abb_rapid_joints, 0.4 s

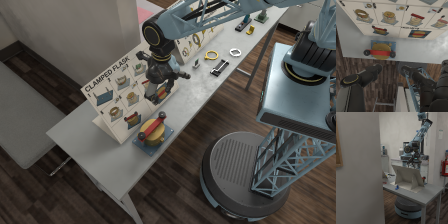R joints -80 38 -66 124 50 50 89, 521 248 243, 1 3 -100, -28 -96 -3, 50, tips 0 -38 176, 30 124 157, 0 35 178, -30 125 157. Torso joints 655. Base. Camera 303 749 924, 20 -53 -83, -93 -36 0
MoveAbsJ [-80.0,38.2,-66.0,124.0,50.2,49.7,88.8], vmax, fine, tool0;
g_MoveTo 49.8;
Set_thumb [0.0,-37.7,175.8];
Set_index [30.3,124.0,157.4];
Set_middle [0.0,35.4,177.9];
Set_ring [-30.3,125.0,156.7];
Set_torso [654.9];
Set_base [0.0,0.0,0.0];

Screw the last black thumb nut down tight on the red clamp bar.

Stop;
